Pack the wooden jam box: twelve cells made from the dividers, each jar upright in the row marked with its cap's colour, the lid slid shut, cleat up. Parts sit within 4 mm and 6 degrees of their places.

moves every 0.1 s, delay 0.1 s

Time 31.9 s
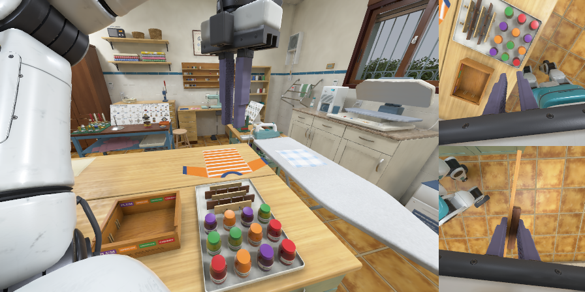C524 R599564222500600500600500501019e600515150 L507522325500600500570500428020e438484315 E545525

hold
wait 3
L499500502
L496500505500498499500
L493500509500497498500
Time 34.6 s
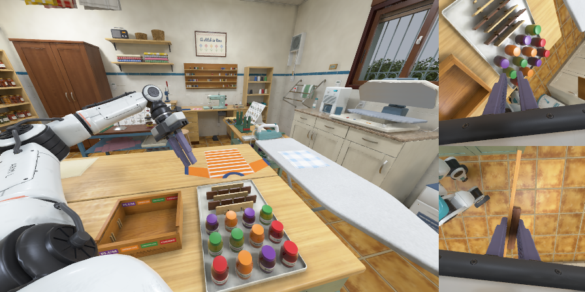C524 R599564222500600500600500501019e600515149 L476573365549582470580444477020e400534325 E546525

L532546490495509496500e516535516
L535542488497510496500e519529516
L536535488499512496500e522522515
L535529490502513497500e525515516
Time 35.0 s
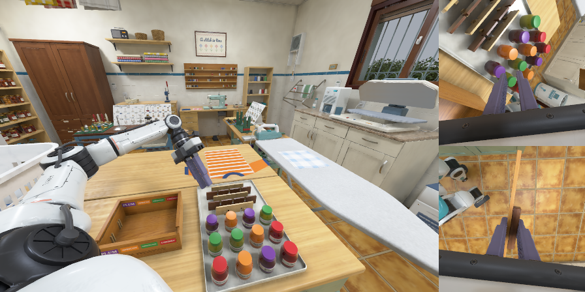C524 R599564222500600499600500501019e600515149 L490593360549576457572437471020e407549332 E546525

L534525491504514498500e526509515
L532521493506514498500e526505514
L530517494507515499500e527502513
L528514496509515500500e528497513
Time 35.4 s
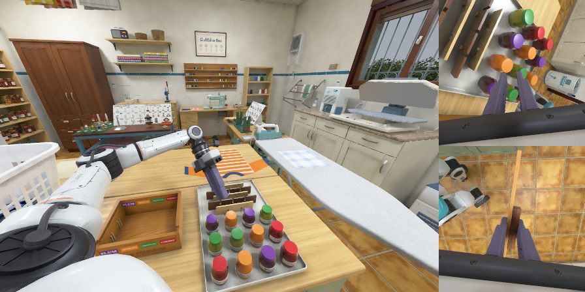C524 R599564222501600500600499501019e600515149 L505603356542577452561437452020e419554338 E546525

L526511498510515501500e528491512
L523508500511515501500e526489510
L520506502512514502500e526487509
L516504505512514503500e524484507
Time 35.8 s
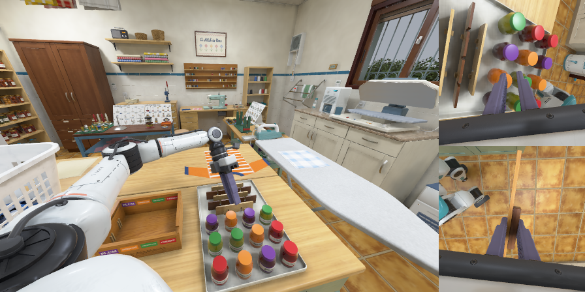C524 R599564222501600500600499501019e600515149 L516607355530585456548447430020e431552344 E546525

Re500500501 L513502508512513503500e523480506
Re500501501 L511500511513512503500e521479504
L508497514513511504500e518479502
L506495515512511504500e518479501
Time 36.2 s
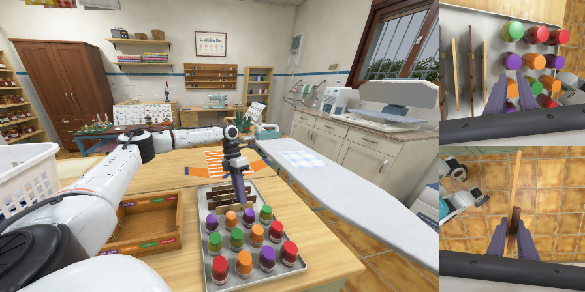C524 R599564222500600499600500501019e600515149 L521608359518593468535464414020e442544346 E546525

L504493516512510504500e516479500
L502492517512508504500e513479499
L500491517511507504500e511479498
L499490516510506504500e510482498
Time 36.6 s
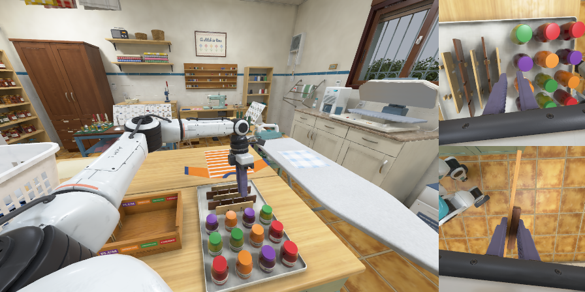C524 R599564222501600500600499501019e600515149 L523605366508598483524481405020e449535346 E546525

L498490516509505504500e509486498
L498491514507504504500e508486497
L498492512506504503500e506487497
L499492510505503502500e503490497
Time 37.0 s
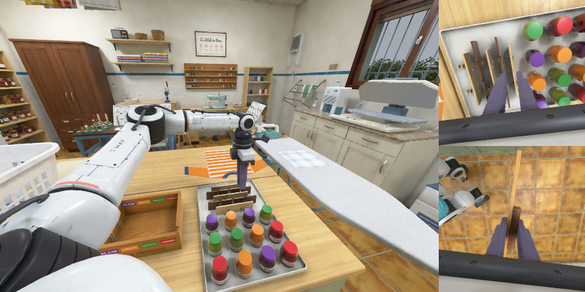C524 R599564222500600500600500501019e600515149 L522601373502600495517494402020e453528345 E546525

L498494507504502502500e502493498
L499497504503501501500
L499499502
hold
